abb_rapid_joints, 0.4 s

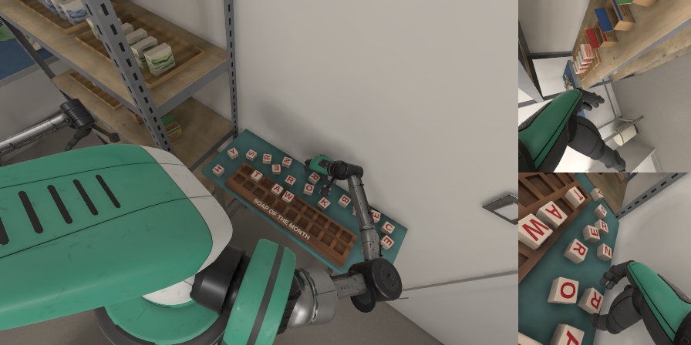R joints 47 58 -49 89 88 -53 -56, 550 -270 46, 24 -9 -97, 40 92 2, 52, tips 15 13 124, 24 80 126, 6 80 125, -10 40 66, -22 39 60. L joints 72 116 -67 135 54 -89 23, 266 546 220, -43 57 -70, -90 -35 27, 96, tips 15 12 123, 21 -106 124, 4 -106 125, -13 -107 122, -28 -104 102. Torso joints 307. Base. Camera -17 -186 879, 50 14 -85, 35 -94 5
T_ROB_R: MoveAbsJ [47.1,57.6,-48.9,88.8,87.6,-53.5,-55.6], vmax, fine, tool0;
T_ROB_R: g_MoveTo 51.7;
T_ROB_R: Set_thumb [14.6,13.4,124.3];
T_ROB_R: Set_index [24.1,80.3,125.7];
T_ROB_R: Set_middle [6.0,79.8,124.8];
T_ROB_R: Set_ring [-9.8,40.4,65.9];
T_ROB_R: Set_little [-21.7,38.7,59.7];
T_ROB_L: MoveAbsJ [71.7,115.8,-67.5,134.8,54.4,-89.4,23.3], vmax, fine, tool0;
T_ROB_L: g_MoveTo 96.0;
T_ROB_L: Set_thumb [15.1,12.0,123.1];
T_ROB_L: Set_index [21.1,-105.7,124.2];
T_ROB_L: Set_middle [4.0,-106.2,125.3];
T_ROB_L: Set_ring [-12.5,-106.9,121.5];
T_ROB_L: Set_little [-28.1,-104.4,102.2];
Set_torso [306.7];
Set_base [0.0,0.0,0.0];

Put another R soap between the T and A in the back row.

T_ROB_R: MoveAbsJ [45.6,56.8,-49.2,87.6,87.3,-51.8,-56.9], vmax, fine, tool0;
T_ROB_R: g_MoveTo 41.8;
T_ROB_R: Set_thumb [14.6,18.4,124.3];
T_ROB_R: Set_index [24.1,75.4,125.7];
T_ROB_R: Set_middle [6.0,74.6,125.0];
T_ROB_R: Set_ring [-9.8,40.3,65.5];
T_ROB_R: Set_little [-21.5,38.6,59.7];
Set_base [0.1,0.0,0.0];
